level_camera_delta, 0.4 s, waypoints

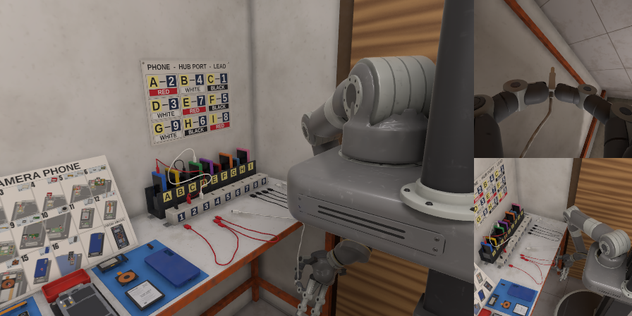R 188 733 900, -60 72 34, -2 41 -91, 6, tips 0 -17 158, 30 125 157, 0 12 161, -30 124 157. Base. Camera 1267, -1 27 96, 100 4 0

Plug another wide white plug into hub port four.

R500500500500500500495t500512492i500493506m500481487r500494505 B500500500
